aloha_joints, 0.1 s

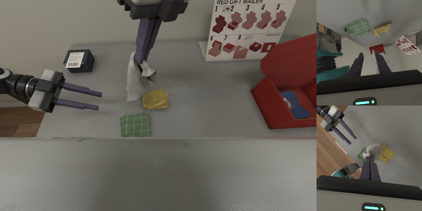R joints 107 20 -85 98 110 -80 40, 406 44 329, 0 32 -95, 64 -73 -24, 2. L joints 66 81 -93 101 155 -61 -113, 364 222 170, -2 -91 -42, 99 -7 10, 41. Torso joints 396. Base. Head 0 62. Camera 134 0 566, 47 0 -88, 0 -100 0
[1.153, 1.406, -1.631, 1.768, 2.703, -1.063, -1.972, 0.32, 1.860, 0.341, -1.486, 1.707, 1.922, -1.391, 0.701, 0.02, 0.396, 0.000, 0.000, 0.000, -0.001, 1.082]

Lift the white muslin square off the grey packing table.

[1.087, 1.382, -1.633, 1.733, 2.837, -1.067, -2.059, 0.32, 1.850, 0.327, -1.474, 1.673, 1.934, -1.412, 0.623, 0.00, 0.396, 0.000, 0.000, 0.000, -0.003, 1.081]
